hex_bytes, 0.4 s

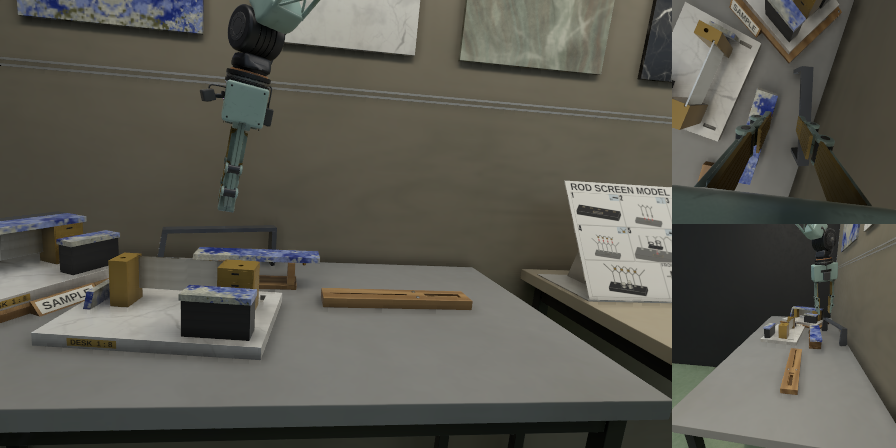R -233 116 854, -18 98 8, -28 -13 95, 52. Camera 1151, 1 19 98, 100 -7 0

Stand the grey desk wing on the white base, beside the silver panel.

7F5A8D938900950701B51
